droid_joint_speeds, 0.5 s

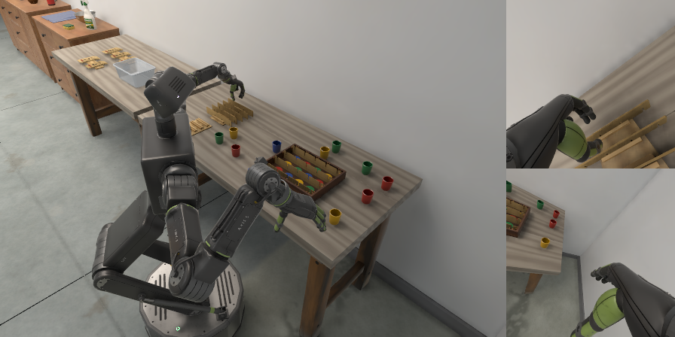R joints -11 86 56 115 91 -98 22, 348 -429 293, 0 0 -100, 100 0 0, 96, tips 15 -12 123, 21 106 124, 4 106 125, -13 107 122, -28 104 102. L joints 81 87 -83 48 97 -52 -10, 393 773 87, 1 -1 -100, -86 -51 0, 36, tips 15 -21 124, 24 -72 125, 7 -72 125, -10 -40 66, -21 -39 59. Torso joints 335. Base. Camera 88 -1054 1012, 17 77 -62, 98 -22 0

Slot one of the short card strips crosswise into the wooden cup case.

[0.00, 0.00, 0.00, 0.00, 0.00, 0.00, 0.00, 0.00, 0.000, 0.000, 0.000, 0.000, 0.000, 0.000, 0.000, 0.000, 0.000, 0.000, 0.000, 0.000, 0.000, 0.000, 0.000, -0.08, -0.02, -0.04, 0.02, 0.07, 0.09, 0.00, 0.73, 0.000, -0.010, 0.000, 0.000, 0.007, 0.000, 0.000, 0.012, 0.000, 0.000, 0.000, 0.000, 0.000, 0.000, 0.000, 0.000, 0.000, 0.000, 0.000]
